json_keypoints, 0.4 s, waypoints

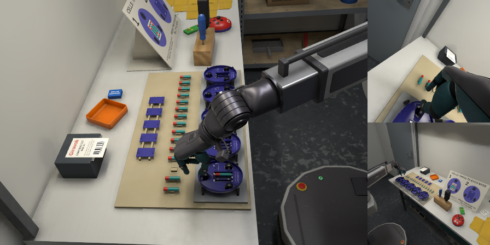R 634 262 86, -7 0 -100, 99 -9 -7, 8, tips 15 28 122, 15 67 123, 6 36 86, -8 31 78, -18 32 70. Base. Camera 546 790 778, 13 -71 -69, -99 -8 -10
{"arm": {"points": [642.4, 261.8, 205.3, 619.6, 262.7, 86.6, 647.9, 260.3, 84.6], "thumb": [14.9, 28.1, 122.2], "index": [15.1, 66.9, 122.8], "middle": [6.5, 36.1, 86.4], "ring": [-8.4, 31.3, 78.0], "little": [-18.0, 32.1, 70.1]}, "base": [0.0, 0.0, 0.000]}

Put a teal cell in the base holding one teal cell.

{"arm": {"points": [677.4, 265.6, 195.9, 662.4, 255.0, 76.4, 685.0, 272.0, 75.5], "thumb": [14.8, 28.1, 122.2], "index": [14.8, 66.8, 123.0], "middle": [6.5, 36.0, 86.0], "ring": [-8.5, 31.2, 78.1], "little": [-18.3, 32.2, 70.8]}, "base": [-0.1, 0.1, 0.000]}
